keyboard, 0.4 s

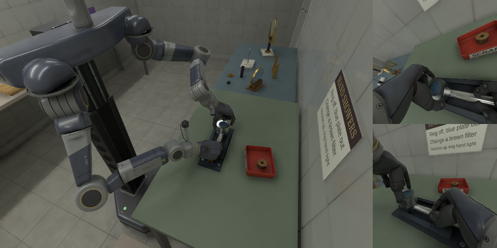R 92 665 550, 32 69 64, 94 -18 -28, 0, tips 17 38 123, 16 58 125, 7 44 68, -10 41 61, -21 41 55. L 139 633 642, 0 100 -1, -97 0 -22, 46, tips 15 -5 125, 15 -88 125, 6 -44 74, -10 -41 66, -21 -39 59. Base. Camera 702, -4 69 72, 100 6 0

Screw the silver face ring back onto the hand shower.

R> ring 0 0 -1 L> a1 w1 q14 x8 thumb 0 1 0 index 0 5 0
